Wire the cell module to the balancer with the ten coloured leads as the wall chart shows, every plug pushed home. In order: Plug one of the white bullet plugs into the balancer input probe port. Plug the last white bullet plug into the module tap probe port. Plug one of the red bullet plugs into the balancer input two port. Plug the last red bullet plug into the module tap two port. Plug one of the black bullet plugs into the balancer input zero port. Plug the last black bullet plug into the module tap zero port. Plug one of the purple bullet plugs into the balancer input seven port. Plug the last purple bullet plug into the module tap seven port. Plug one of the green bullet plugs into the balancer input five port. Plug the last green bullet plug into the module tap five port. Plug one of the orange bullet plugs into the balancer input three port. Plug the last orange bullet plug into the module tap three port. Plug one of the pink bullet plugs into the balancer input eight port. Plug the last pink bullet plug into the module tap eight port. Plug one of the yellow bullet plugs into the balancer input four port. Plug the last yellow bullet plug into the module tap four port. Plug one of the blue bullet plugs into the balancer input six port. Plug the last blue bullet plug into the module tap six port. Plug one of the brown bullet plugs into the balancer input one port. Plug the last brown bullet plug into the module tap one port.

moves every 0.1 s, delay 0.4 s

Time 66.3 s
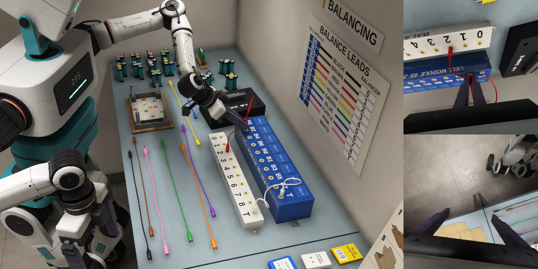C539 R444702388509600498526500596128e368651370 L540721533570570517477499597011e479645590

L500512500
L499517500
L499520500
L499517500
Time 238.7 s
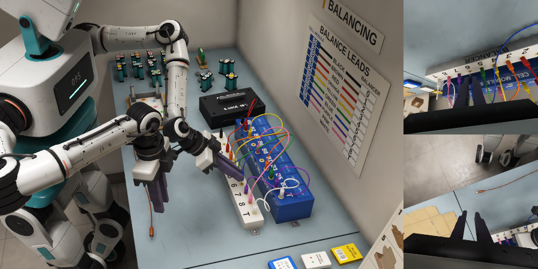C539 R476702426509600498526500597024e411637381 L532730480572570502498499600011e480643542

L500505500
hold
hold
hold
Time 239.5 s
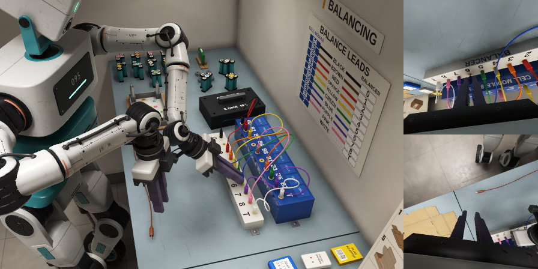C539 R475702426509600498526500597024e411637381 L533732480572569502498499600011e480645542

L499515500
L499519500
L498523500e503520504
hold
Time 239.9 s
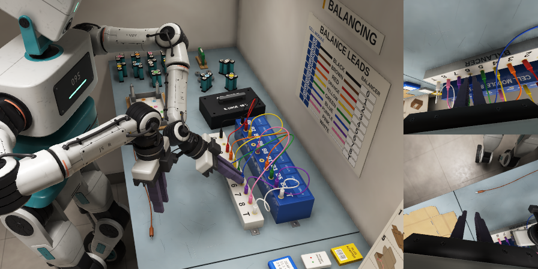C539 R475702426509600498526500597024e411637381 L533732480572569502498499600011e480645542

L498514500
L498507500
L499500500
L499498500
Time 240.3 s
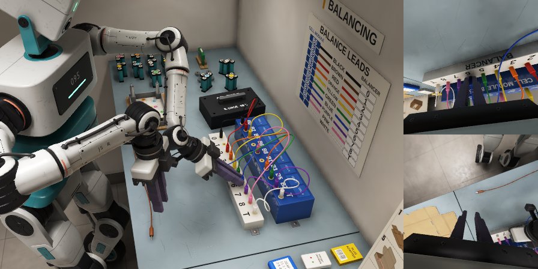C539 R475702426509600498526500597024e411637381 L533735480575567502498500600011e480650541

hold
hold
hold
L499498500500500500514
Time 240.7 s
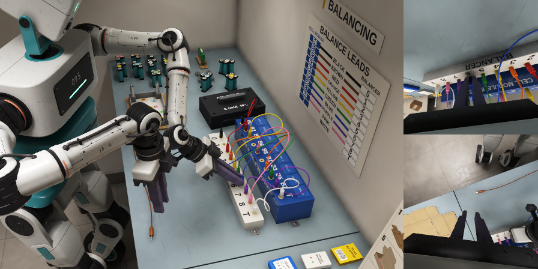C539 R476702426508600498526500597024e411637381 L533735480573569502498499600011e481650543

hold
hold
hold
hold
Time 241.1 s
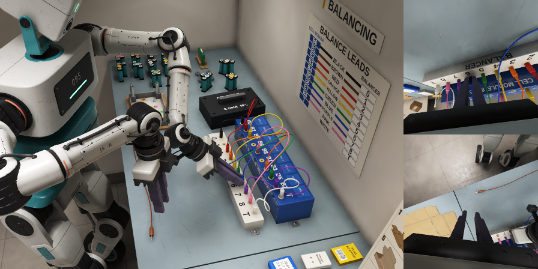C539 R476702426508600498526500597024e411637381 L533735480572570502498499600011e481650543

hold
L499500500
L496496500
L491490500
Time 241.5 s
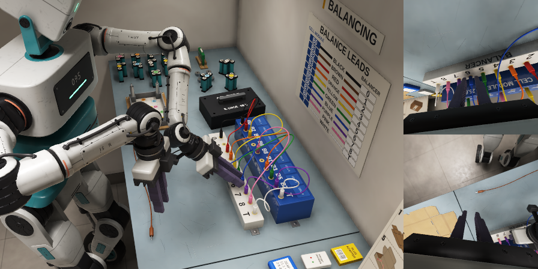C539 R476702426509600498526500597024e411637381 L533734480572570502498499600025e481649543

L485481500
L481473500
L481467501500502502500e497474510
L483465503500506505500e497470519
L483470506501512511500
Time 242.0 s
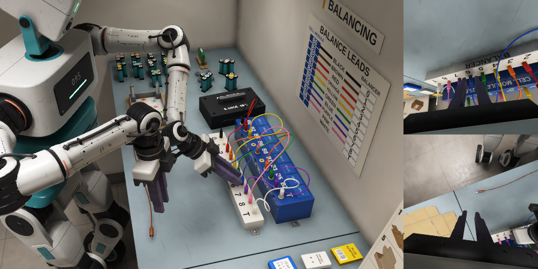C539 R476702426509600498526500597024e411637381 L530732480572570501498499600025e481648544

L483479507502517516500
L481489504504522520500
L479497501506525522500
L478500500508526522500
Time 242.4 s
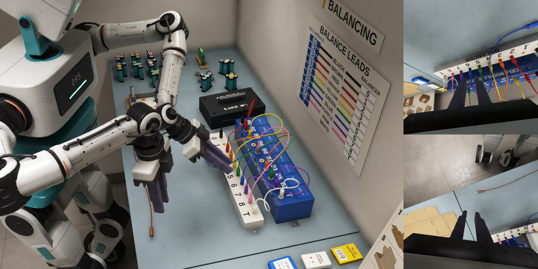C539 R476702426508600498526500597024e411637381 L522718480570572498503500600025e480637549

L478500500510526521500
L479500503512526520500
L481501508514527519500
L485501519516527517500
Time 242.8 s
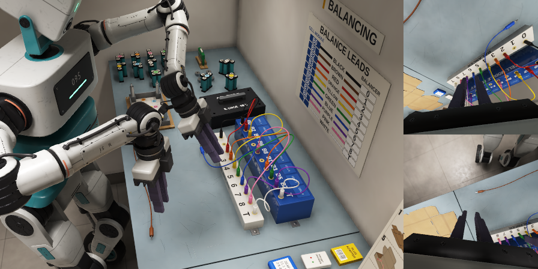C539 R476702426509600498526500597024e411637381 L514712482543589485535499594025e480633565

L491500532518526515500
L496500542520526513500e499502486
L499501548521526511500e499500488
L500500550522526509500e499499491
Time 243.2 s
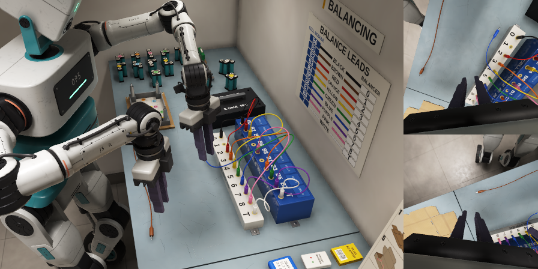C539 R476702426509600498526500597024e411637381 L505712484509599492569500572025e481637562

L500500551522526507500e499498495
L500502549522525505500e497493496
L500506546521523502500e497490496
L499518538517518501500e499497499
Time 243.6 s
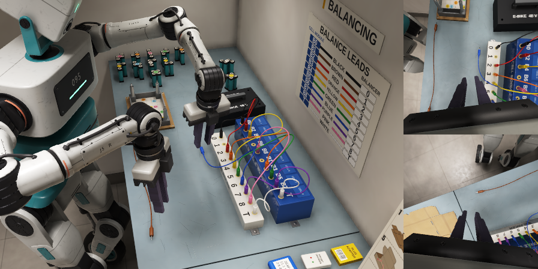C539 R476702426508600498526500597024e411638381 L502712502491597522592499540025e481638557

L498530528511512500500
L498539516505506500500
L499540507
L499530503
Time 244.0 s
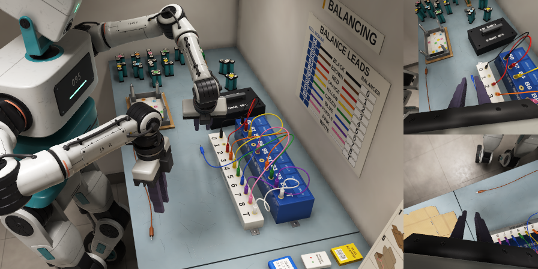C539 R476702426508600498526500597024e411637381 L502714523499584555600500502025e480636555

L499518501
L500508499
hold
hold
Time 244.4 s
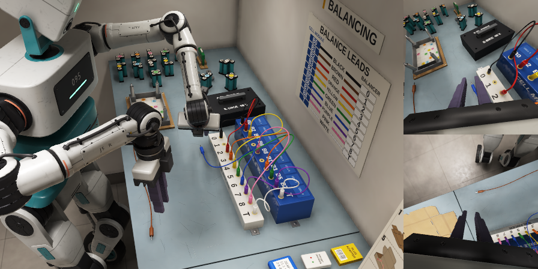C539 R476702426509600498526500597024e411637381 L502729532506578563600500491025e482643555

hold
hold
L500505497504497500500
L500512494507494499500
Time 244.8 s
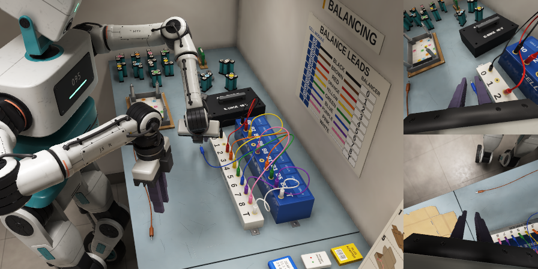C539 R476702426509600498526500597024e411637381 L502734532506578562600500491025e483646554

L499520493507495499500
L499523495506496500500e496523477
L500519497e497516484
L500512499
hold
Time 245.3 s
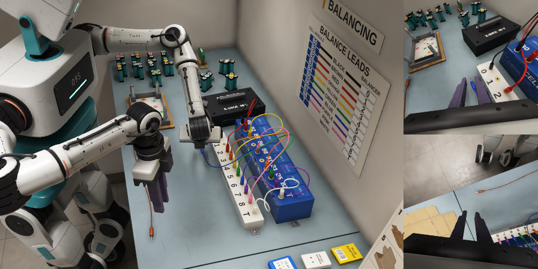C539 R476702426509600498526500597024e411637381 L502738530503574568600500496025e482650549

hold
hold
L500500500500500500476
hold
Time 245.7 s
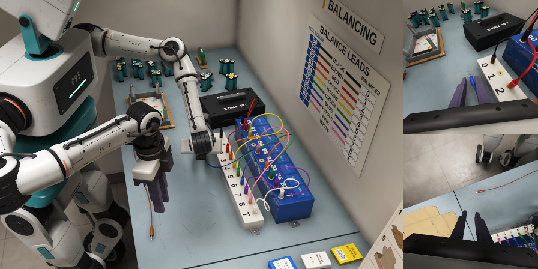C539 R476702426509600498526500597024e411637381 L501745529500571571600500499025e481657542

hold
hold
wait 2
L500499500
L500490500
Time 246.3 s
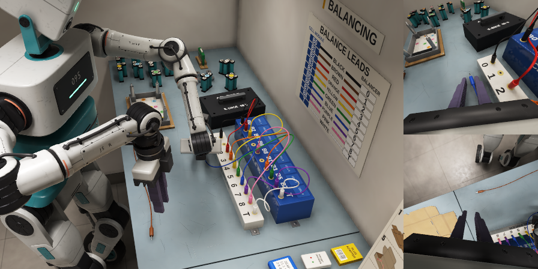C539 R476702426509600498526500597024e411637381 L502745529501571571600500499025e481657542

L500481500
L500478500
L500479500
L500487500
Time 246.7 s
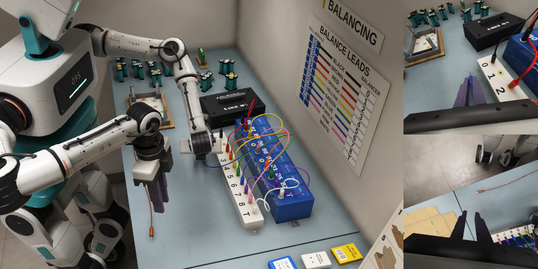C539 R476702426509600498526500597024e411637381 L501745529501571571600500499011e481657542

hold
hold
hold
hold
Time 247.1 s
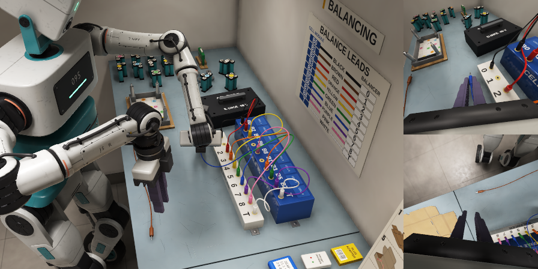C539 R476702426509600498526500597024e411637381 L501736529501571570600500499011e481652544

L503497499497496500500
L505493497492491499500
L509488495487485498500e502486519
L513484493482479497500
L515481491479475496500
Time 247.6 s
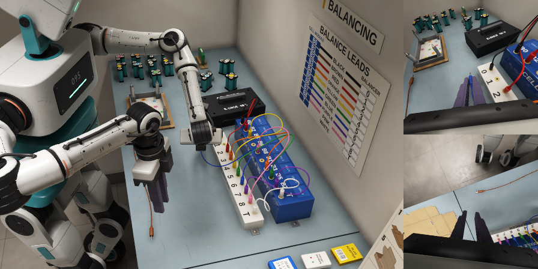C539 R476702426509600498526500597024e411637381 L501735529501571571600500499011e481651545

L515480491479474493500
L515479491480474491500
L515479491480474489500
L515480491482474487500e491484542
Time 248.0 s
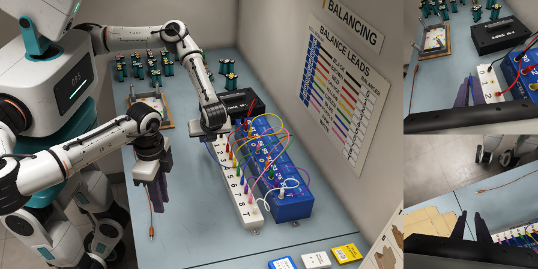C539 R476702426508600498526500597024e411638381 L505730527489583555598499521011e483646553

L515479491483474485500
L515479490485474483500
L516480490486474482500
L516480491488474481500
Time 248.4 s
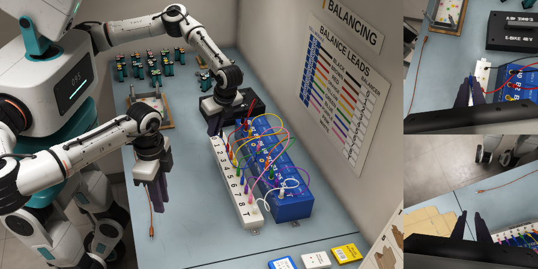C539 R476702426509600498526500597024e411637381 L512721523485597520581500558011e482641572

L515479491490474480500
L515479491493474479500e491480502
L516480491495474478500
L516480490497474478500
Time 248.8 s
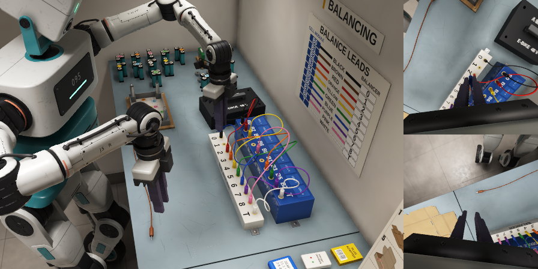C539 R476702426509600498526500597024e411638381 L519711519509599494552501585011e477635588

L516481491499474478500
L518487494501478481500
L521495497501482485500
L524509501501489491500
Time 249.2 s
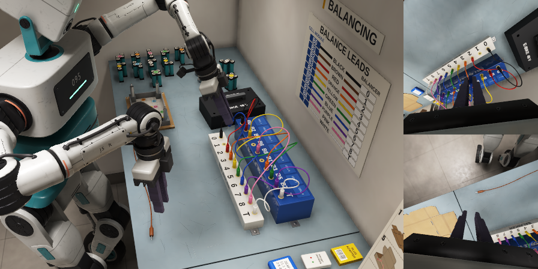C539 R476702426508600498526500597024e411638381 L526702514543590492515502599011e473627590

L526521504501495495500e508512485
L522527506e508514492
L516529504e507515497
L509529502
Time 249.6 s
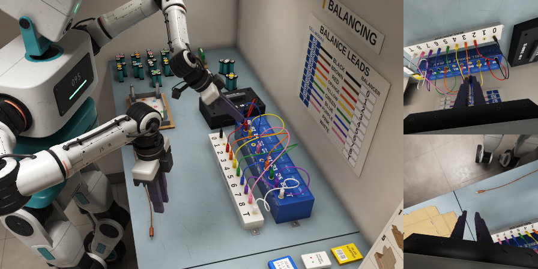C539 R476702426509600498526500597024e411638381 L534696511567574511482502598011e475622574

L503526501
L501519500
L500512500
L500506500
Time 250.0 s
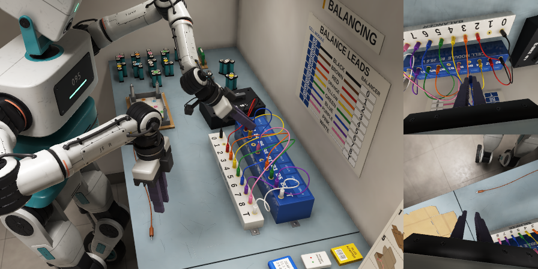C539 R476702426509600498526500597024e411637381 L543707513569571514478502597011e478629569

hold
hold
hold
hold
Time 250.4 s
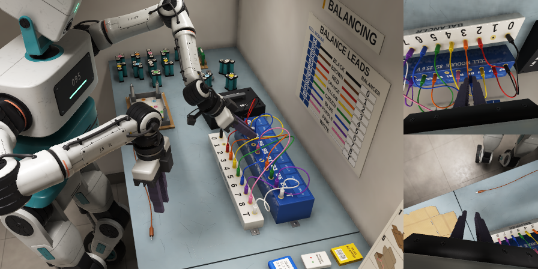C539 R476702426509600498526500597024e411637381 L544716513569571514478502597011e480634568

L500502500
L500504500
L499506499
L499508499
L500507500e503511502
L500506500e503512505
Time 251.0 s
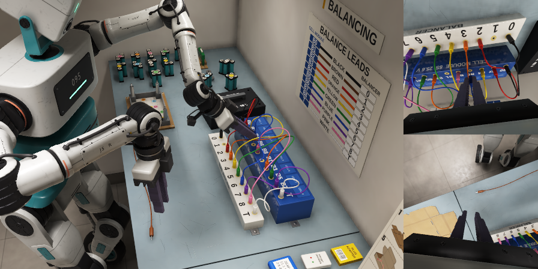C539 R476702426509600498526500597024e411637381 L545717513569571514478502597011e480634568

hold
hold
hold
L500507500
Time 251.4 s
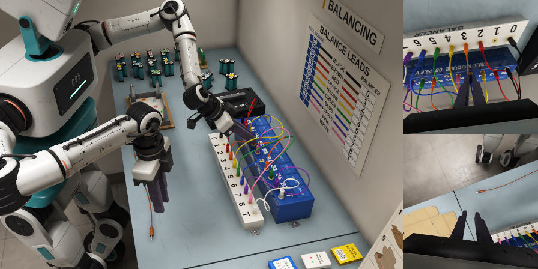C539 R476702426509600498526500597024e411637381 L544720513569570515478502597011e481637568

L499512500
L499516500
L498519500
hold
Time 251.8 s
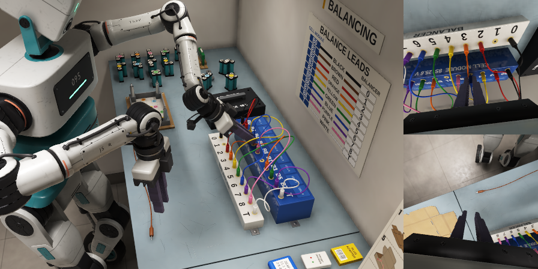C539 R476702426509600498526500597024e411637381 L544720513570570514478502597011e482639568

L498514499
L498508500
L499502500
L499500500
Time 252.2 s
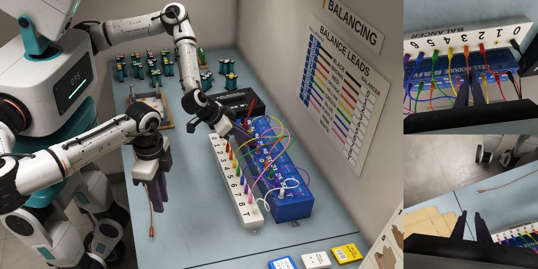C539 R475702426509600498526500597024e411637381 L545722513572568515477502597011e482640568

hold
hold
hold
L499500499499500501514
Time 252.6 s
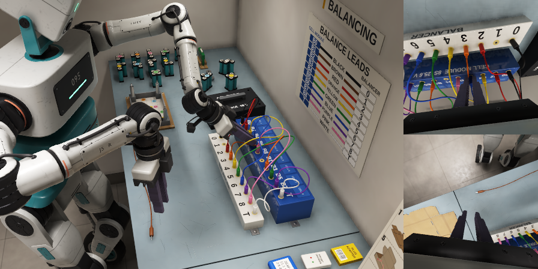C539 R476702426508600498526500597024e411638381 L545722513570570515478502598011e482640568

hold
hold
L499500500500500500500
hold
hold
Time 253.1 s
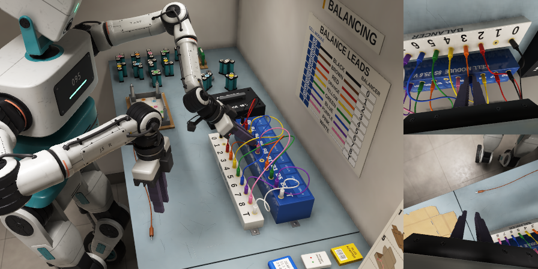C539 R476702426509600498526500597024e411637381 L545722513569571514478502597011e482640569

L500499500
L496495499
L491489498
L485479496e496485501
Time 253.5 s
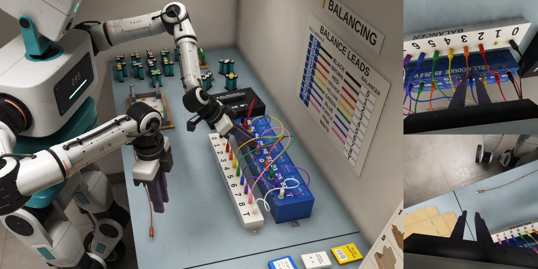C539 R476702426509600498526500597024e411637381 L544722513569571514478502598025e482640569

L480470495e493477501
L478464495
L478462497500500501500
L475463500499504505500
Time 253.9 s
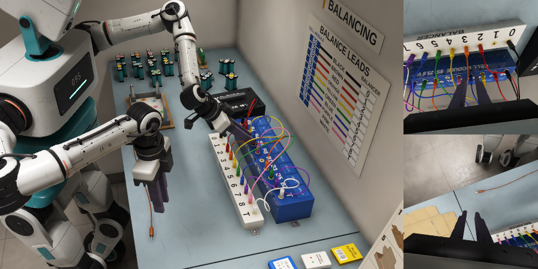C539 R476702426508600498526500597024e411637381 L541718513569571514478502597025e482639569

L470467504499509510500
L462472511499515516500e481483546
L455475516499521522503
L451477517500524525500
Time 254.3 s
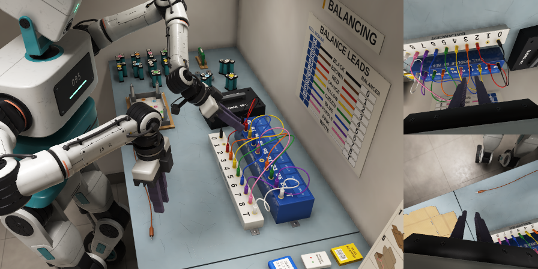C539 R476702426508600498526500597024e411638381 L531702511569572513479503598025e478629571

L449479518502525526505
L449479518505526527500
L450480518508526526500
L451491518510525524500e500498498
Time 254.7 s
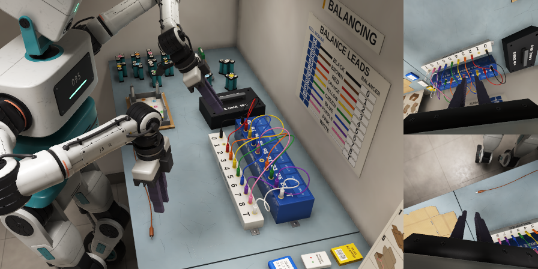C539 R476702426509600498526500597024e411637381 L514689516548587496505502600025e471622590

L452505517512524522500e505500492
L455523516513523520500e511506488
L457537516514522519500e515511484
L458544516516521517500e517512479
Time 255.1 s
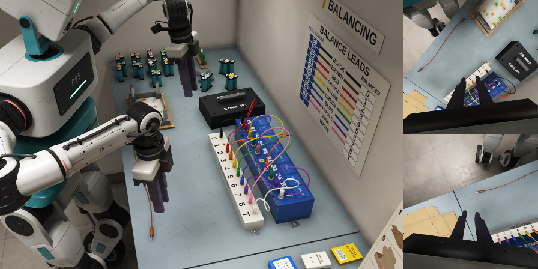C539 R476702426509600498526500597024e411637381 L491681525510599494542501591030e466624601

L458545515516521515500
L458545515517521513500
L459545515517521511500
L460545515518521509500
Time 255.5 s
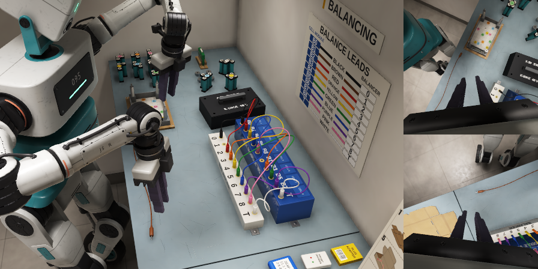C539 R476702426509600498526500597024e411637381 L472692532483597516571501571030e469626597

L462545514517520508500
L470542510514515506500e511529449
L479538507510510503500
L489528504505505501500
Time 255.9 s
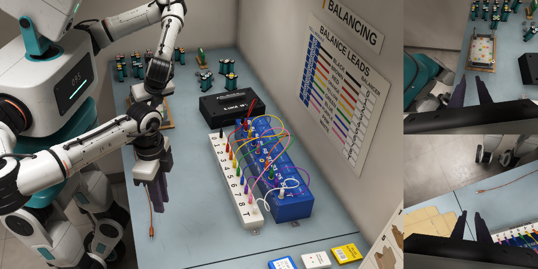C539 R476702426509600498526500597024e411637381 L453713540476584548590500544030e478634581

L496518501501502501500
L500508500
L500502500
hold
